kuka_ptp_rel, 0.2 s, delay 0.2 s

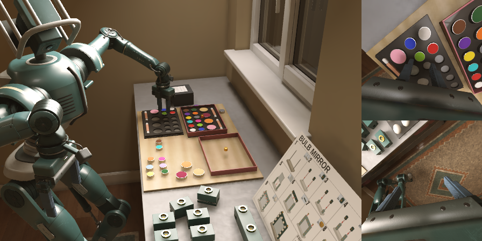R joints 26 100 -5 111 -74 106 -159, 321 -451 319, 0 0 -100, 0 -100 0, 110. L joints 52 98 -78 106 -92 64 -107, 297 517 61, -1 0 -100, 90 -44 -1, 42. Torso joints 371. Base. Camera 754 -1053 878, -20 86 -48, 98 21 -3

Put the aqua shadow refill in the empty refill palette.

R: PTP_REL {A1 -0.10, A2 -0.01, A3 0.11, A4 0.01, A5 0.00, A6 0.01, A7 0.03}
L: PTP_REL {A1 -0.21, A2 -3.68, A3 1.56, A4 5.18, A5 -3.98, A6 2.65, A7 9.25}
